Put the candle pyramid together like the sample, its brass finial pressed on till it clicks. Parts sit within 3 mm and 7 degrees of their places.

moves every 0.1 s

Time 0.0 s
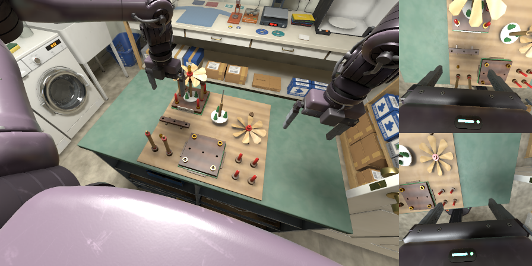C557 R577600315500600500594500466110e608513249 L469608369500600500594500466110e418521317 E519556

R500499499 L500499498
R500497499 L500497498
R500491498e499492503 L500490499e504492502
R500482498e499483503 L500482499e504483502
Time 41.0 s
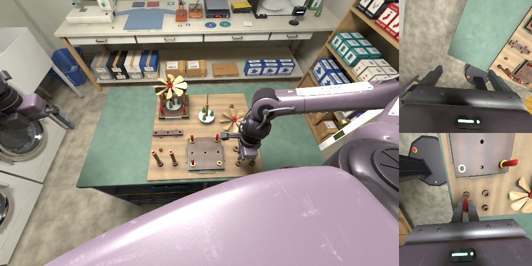C559 R541656315500600500497500600011e607556304 L384608315500600500592500538110e381521242 E477559

R453495494e457501544
R459500495e459503536
R467506495e465508526
R481511497
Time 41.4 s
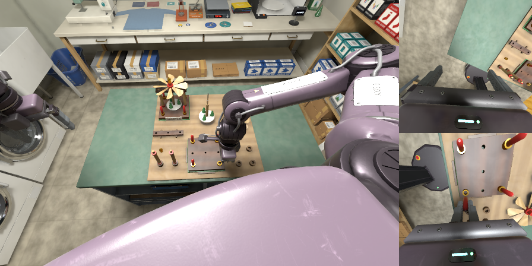C559 R522657313500600500496500600011e591558320 L384608314500600500592500538110e382521241 E477559

R493514498
R499511499
R501506499
R501502500
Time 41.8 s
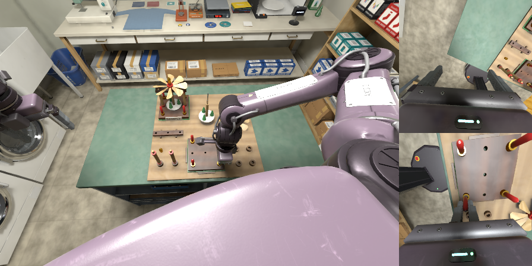C559 R521662313500600500497500600011e587561321 L384608314500600500592500538110e381521241 E477559

hold
hold
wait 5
R501500499
hold
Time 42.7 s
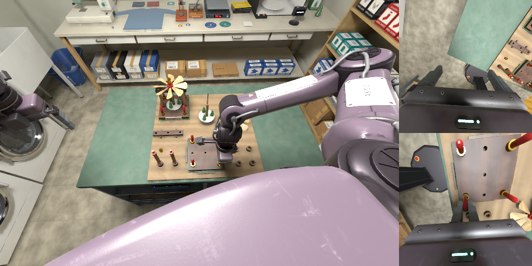C559 R521662314500600500497500600011e588561321 L384608314500600500592500538110e382521241 E477559

hold
hold
R501503499
R501507499
R501508499
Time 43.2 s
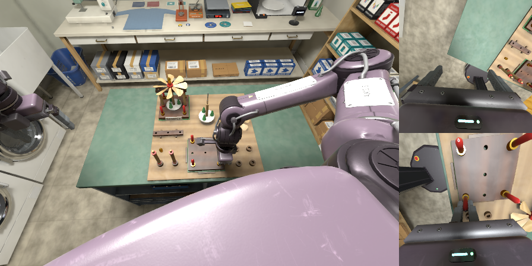C559 R521663314500600500497500600011e588561321 L384608314500600500592500538110e382521241 E477559

R501508499
R501509499
R501509499
R501506498
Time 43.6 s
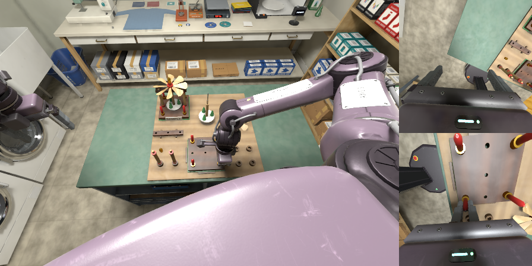C559 R521667314500600500497500600011e587563321 L384608314500600500592500538110e382521241 E477559

hold
hold
R501502499500500500528
hold
hold
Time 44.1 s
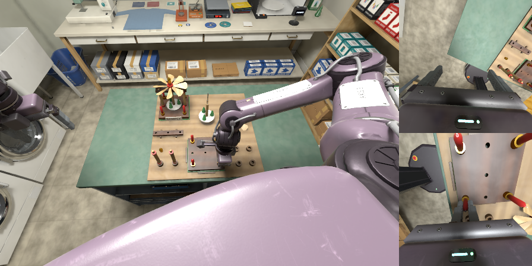C559 R521667314500600500497500600013e587563322 L384608314500600500592500538110e382521242 E477559

hold
hold
hold
hold
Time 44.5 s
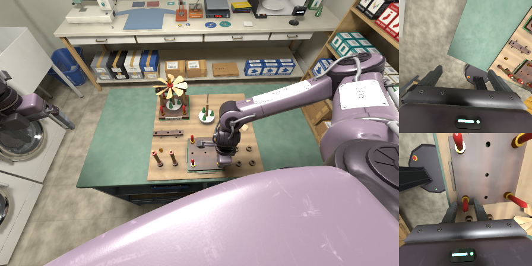C559 R521668314500600500497500600039e587563321 L384608314500600500592500538110e382521241 E477559

hold
R500486499
R499473499
R495463499
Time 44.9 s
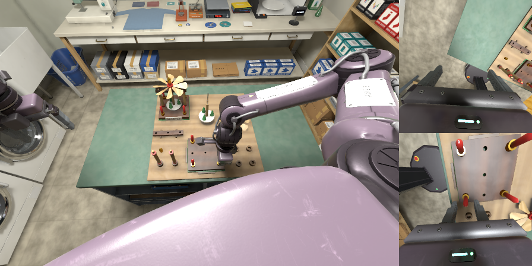C559 R521660314500600500497500600039e588561321 L384608314500600500592500538110e382521241 E477559

R487457500e492480508
R473462501e474478517
R461473501e455475523
R454481501e447476521 Le502500504
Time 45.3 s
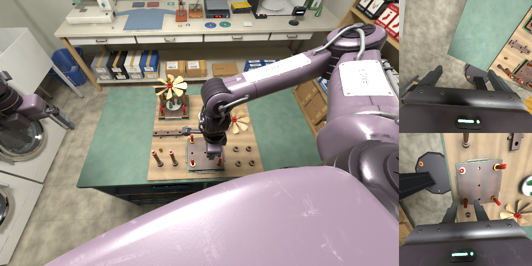C559 R507645315500600500496500600039e577552327 L384608314500600500592500538110e381521242 E477559

R451485502e446478516
R451487501e446482510
R452486501e451485506
R453487501e452482501
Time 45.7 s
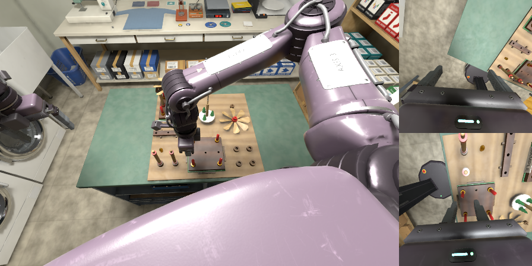C559 R486639316500600500497500600039e554543332 L385608314500600500592500538110e382521241 E477559

R455489502e453484497
R464499501
R474509500
R488513501
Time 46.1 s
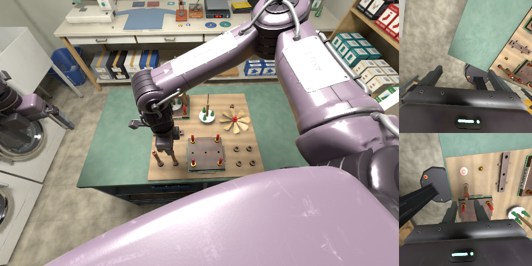C559 R471640316501600500496500600039e538541331 L385608314500600500592500538110e383520241 E477559

R498511501
R502507499
hold
hold
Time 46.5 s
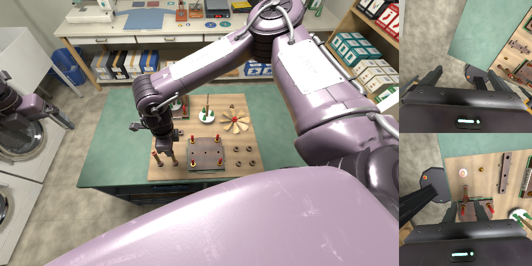C559 R470643317500600500497500600039e536543331 L385608314500600500592500538110e382520241 E477559

hold
R501508499
R502517500
R503522500
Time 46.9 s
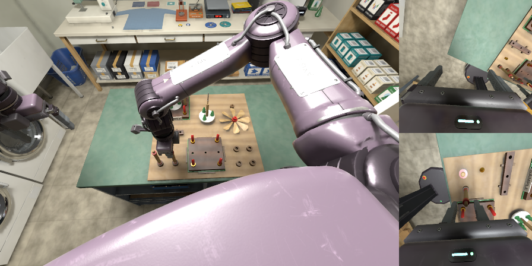C559 R471648317500600500497500600039e535545331 L385608314500600500592500538110e382520241 E477559

R503523500
R502518499
R502510499
R501504499
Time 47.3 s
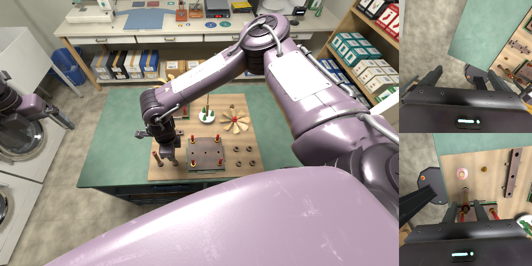C559 R471655317500600500497500600039e534550331 L385608314500600500592500538110e382520241 E477559

hold
hold
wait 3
R503499500
hold
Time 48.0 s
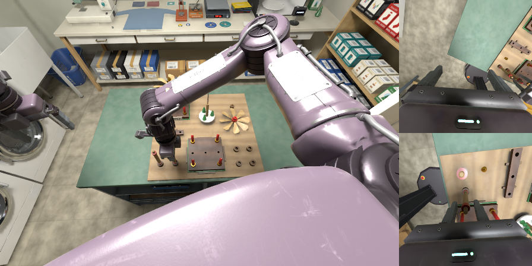C559 R471655317500600500497500600039e534550331 L385608314500600500592500538110e382520241 E477559

hold
hold
R501500499500500500469
hold
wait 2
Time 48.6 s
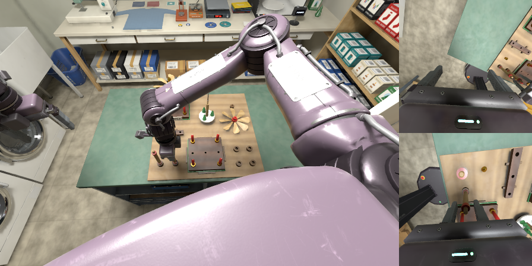C559 R471655317500600500497500600038e534550331 L385608314500600500592500538110e382520241 E477559

hold
hold
hold
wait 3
R501492499e501493501
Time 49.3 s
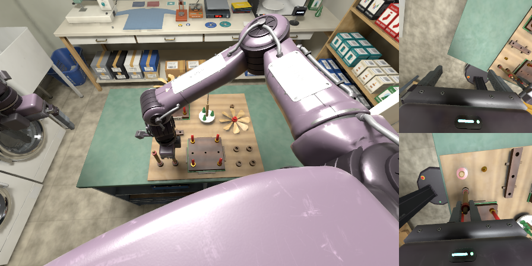C559 R471655317500600500496500600017e534550331 L385608314500600500592500538110e382520241 E477559

R502483500e502489500
R503472501e508483501
R507463503e511478500
R515460511
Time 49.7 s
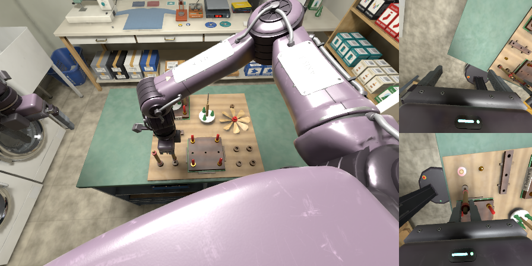C559 R472643317500600500496500600017e538542331 L385608314500600500592500538110e382520241 E477559

R526465519
R537479520
R546492517
R552501511e549498496
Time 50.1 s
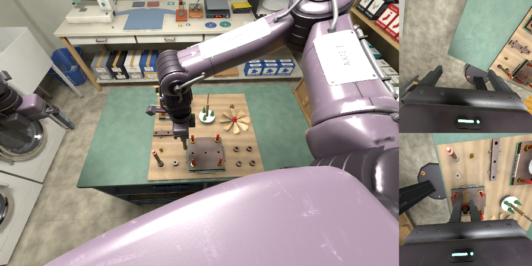C559 R487634326500600500497500600017e556537331 L385608314500600500592500538110e382520241 E477559

R554504505e550500492
R555506502500500500500e550505488
R553508502e547508485
R546514503e539509485
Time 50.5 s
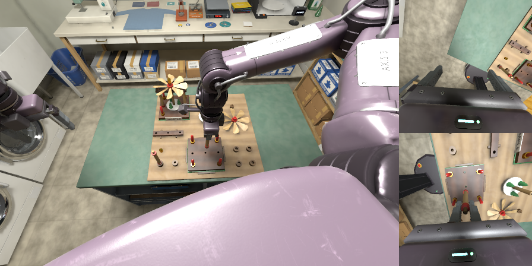C559 R510637328500600500497500600017e579539325 L384608314500600500592500538110e382521241 E477559

R538521502e529511487
R524522501
R512519500
R504513500
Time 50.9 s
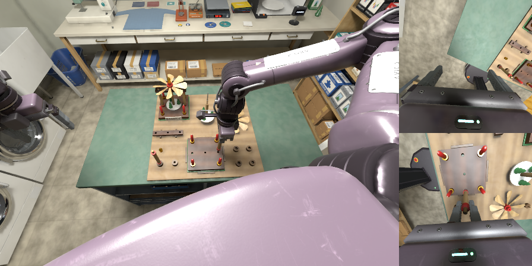C559 R522645329500600500496500600017e587543321 L384608314500600500592500538110e381520241 E477559

R500506499
R500502498
hold
R501499499
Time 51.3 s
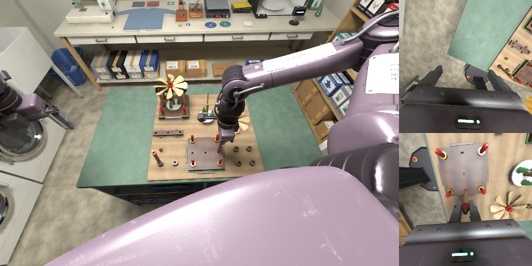C559 R522648328500600500496500600017e587544322 L384608314500600500592500538110e382520241 E477559

hold
hold
hold
R499499499
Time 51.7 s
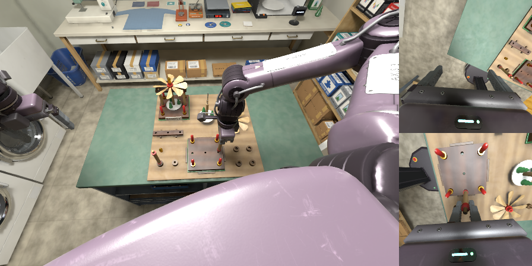C559 R522647329500600500497500600017e587544322 L384608314500600500592500538110e382520241 E477559

hold
hold
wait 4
R500502499
R500505499
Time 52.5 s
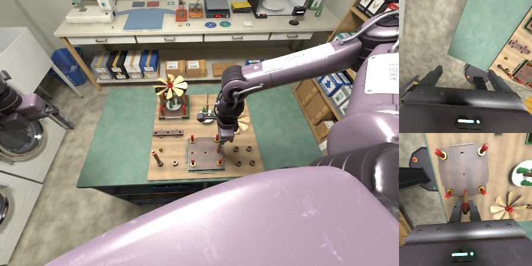C559 R522648329500600500497500600017e587544322 L384608314500600500592500538110e382520241 E477559

R501506499e500509501
R501506499e500510501
R501507499e497508502
R500508499e495506503
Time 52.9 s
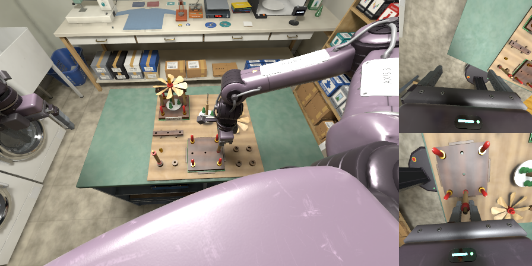C559 R522652329500600500497500600017e587547322 L384608314500600500592500538110e382520241 E477559

R500508499e495503503
R500506499e497502502
R501504498
hold
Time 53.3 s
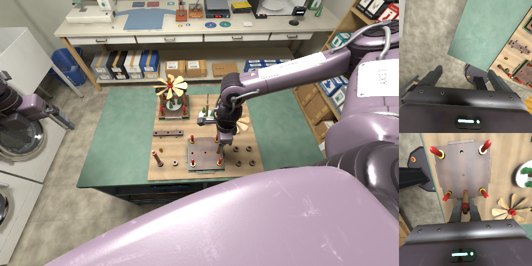C559 R522654329500600500497500600017e587549323 L384608314500600500592500538110e382521241 E477559

hold
hold
R501501499500500500522
hold
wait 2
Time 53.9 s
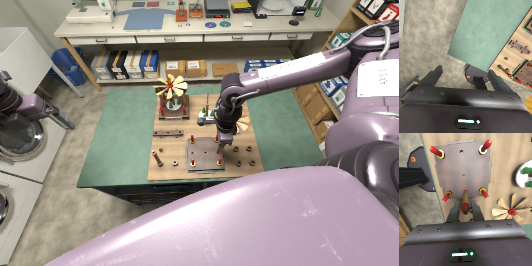C559 R522654329500600500497500600034e587549323 L384608314500600500592500538110e382521242 E477559

hold
hold
hold
hold
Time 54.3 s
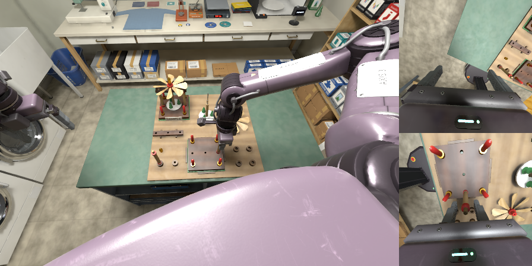C559 R522654329500600500496500600039e587549322 L384608314500600500592500538110e382520241 E477559

hold
R500500499
hold
hold
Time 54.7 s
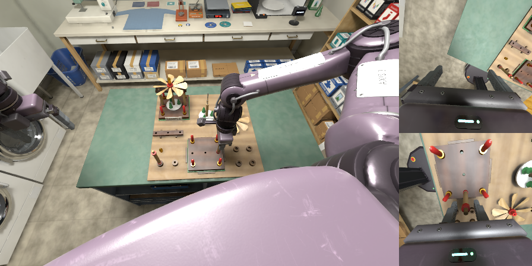C559 R522654329500600500497500600039e586549323 L384608314500600500592500538110e382520241 E477559

R501485499
R500470498
R494459497
R487454496
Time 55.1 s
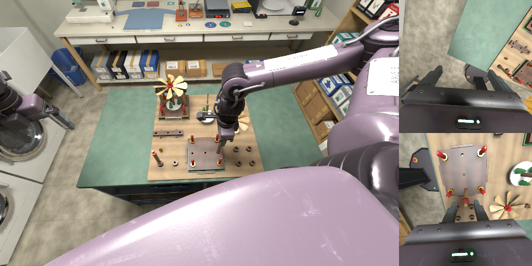C559 R521643328499600500497500600039e588545321 L384608314500600500592500538110e382520241 E477559

R472462494e474479511
R458476491e455475518
R449489491e445480519
R447499489e443493517
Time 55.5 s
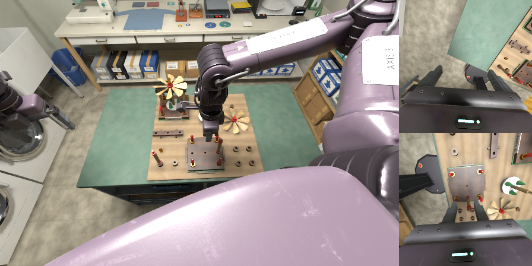C559 R504631326500600500496500600039e572535327 L384608314500600500592500538110e382521242 E477559

R447504488e442500513
R448504488
R448503489
R448503489
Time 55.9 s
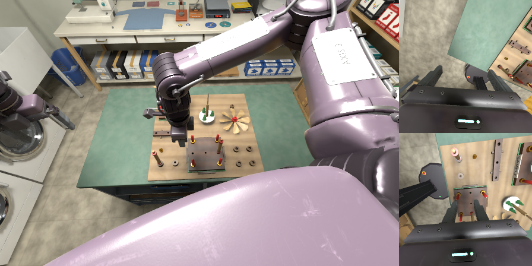C559 R480633321500600500497500600039e548536331 L385608314500600500592500538110e382521241 E477559

R448504489e447505495
R450505489e449505491
R457512491e456511490
R467518493e464516490
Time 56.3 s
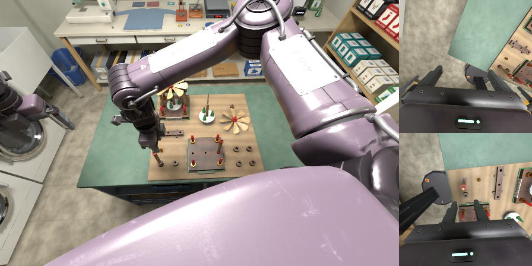C559 R458637317500600500497500600039e526539328 L385608314500600500592500538110e382521241 E477559

R483518496e479514494
R496513499e492509498
R502507500e497504499
hold
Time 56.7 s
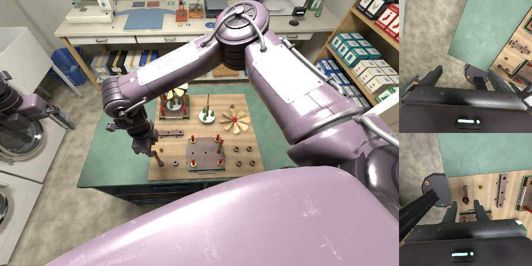C559 R453643316500600500497500600039e520543327 L385608314500600500592500538110e382520241 E477559

hold
hold
R502508499
R503518499
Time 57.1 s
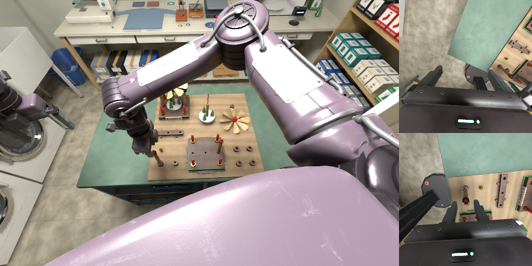C559 R453644316500600500496500600039e520544327 L385608314500600500592500538110e382520241 E477559

R503522500
R502522501
R502517499
R502510499
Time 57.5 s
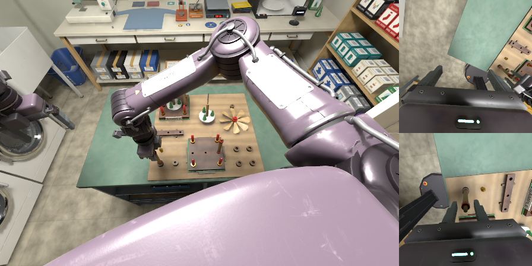C559 R453654316500600500497500600039e519550326 L385608314500600500592500538110e382520241 E477559

R501504499
hold
R502500499
hold
hold
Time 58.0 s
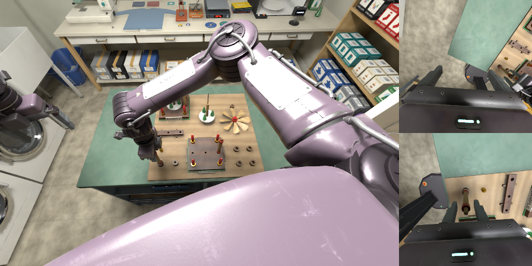C559 R453655316500600500496500600039e518551326 L385608314500600500592500538110e382520241 E477559

hold
R502499499
R503499499
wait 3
R501499500500500500469
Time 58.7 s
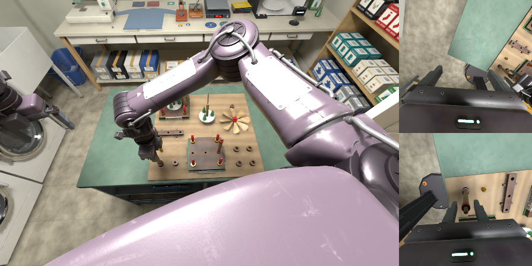C559 R454655316500600500496500600039e519551326 L385608314500600500592500538110e382520241 E477559

hold
hold
hold
hold
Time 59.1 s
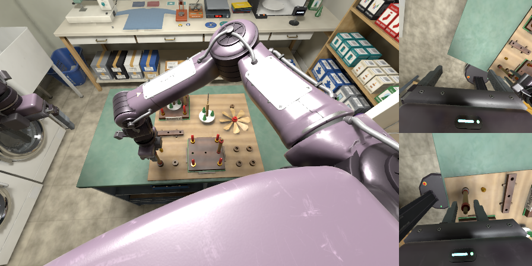C559 R454655316500600500496500600031e519550326 L385608314500600500592500538110e382520241 E477559

hold
hold
hold
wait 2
R502493499
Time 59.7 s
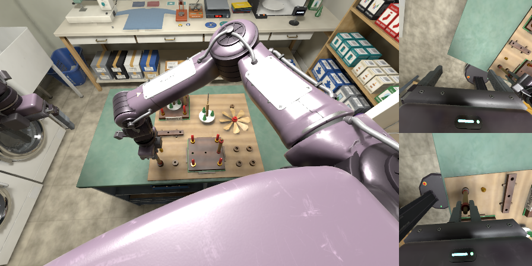C559 R454655316500600500496500600017e519550326 L385608314500600500592500538110e382520241 E477559

R502485499
R503475500
R507468501e508480502
R520472505e520480506
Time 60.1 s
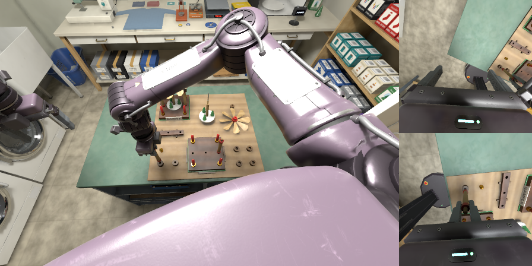C559 R455645316500600500496500600017e522544327 L385608314500600500592500538110e382520241 E477559

R533480509e531486509
R543489512e539492510
R547497514e541494508
R548500514
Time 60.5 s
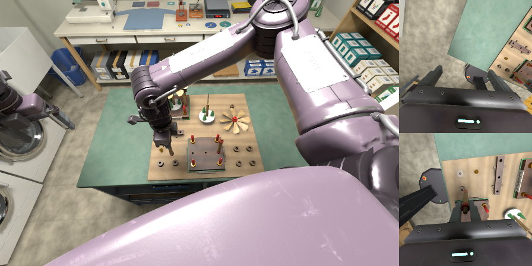C559 R472640322499600500496500600017e539539331 L385608314500600500592500538110e382520241 E477559

R546501513
R540504511
R532509509
R520514505
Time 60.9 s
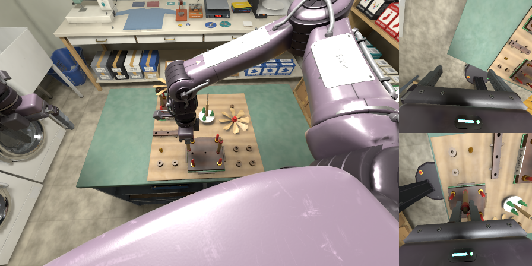C559 R489642327500600500496500600017e555540332 L384608314500600500592500538110e382520241 E477559

R509516502
R503512500
R500506499
hold
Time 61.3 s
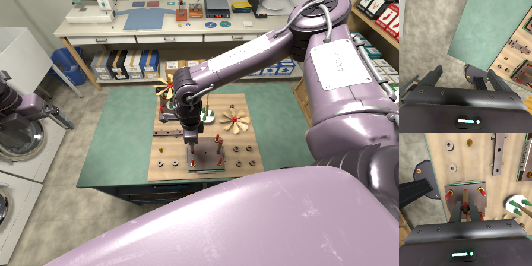C559 R491647327500600500496500600017e556543332 L384608314500600500592500538110e382520241 E477559

hold
hold
hold
hold
hold
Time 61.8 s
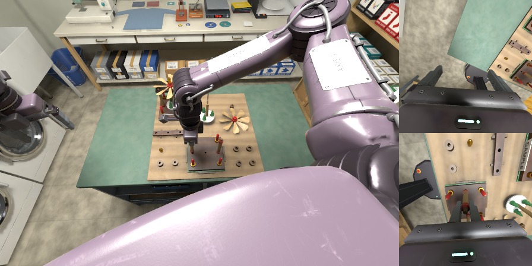C559 R491647327500600500496500600017e556543332 L384608314500600500592500538110e382520241 E477559

hold
R502502499
R502505499
R501506499e496501501
R501506500
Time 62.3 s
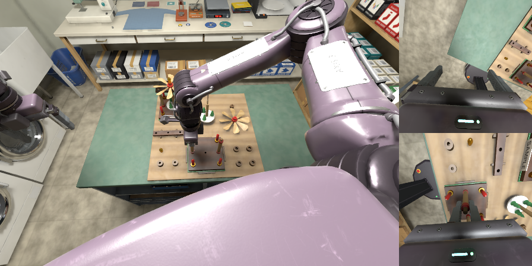C559 R491650327500600500496500600017e556544332 L384608314500600500592500538110e382521241 E477559

R501507500
R501508499
R501507499
R501507499
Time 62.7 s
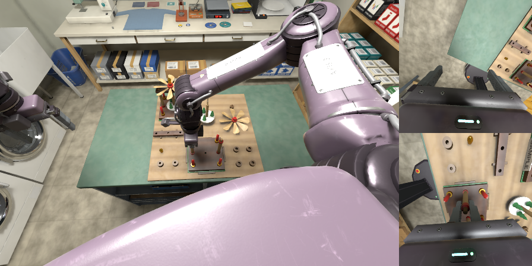C559 R491654327500600500497500600017e555546332 L384609314500600500592500538110e382521241 E477559

hold
hold
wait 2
R501501499500500500518
hold
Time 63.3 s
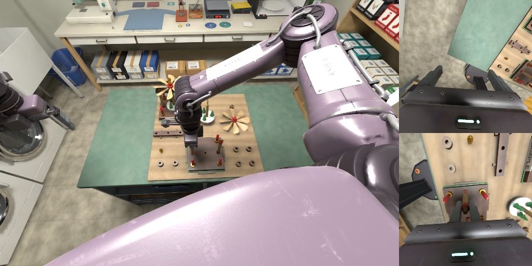C559 R491654328500600500497500600017e555547333 L384609314500600500592500538110e382521242 E477559

hold
hold
hold
hold
